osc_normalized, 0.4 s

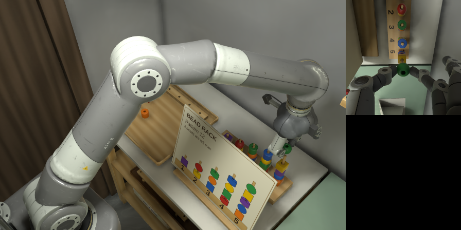R 625 -290 230, 5 -1 -100, 99 -15 5, 25, tips 0 -25 176, 30 95 177, 0 23 178, -30 95 176. Base. Camera -20 -485 1116, 45 45 -77, 67 -74 -5

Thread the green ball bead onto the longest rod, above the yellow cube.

[-0.013, -0.119, -0.008, 0.006, 0.001, 0.035, 0.87, 0.000, 0.000, 0.000, 0.000, 0.000, 0.000, 0.000, 0.000, 0.000, 0.000, 0.000, 0.000, 0.000, 0.000, 0.000]
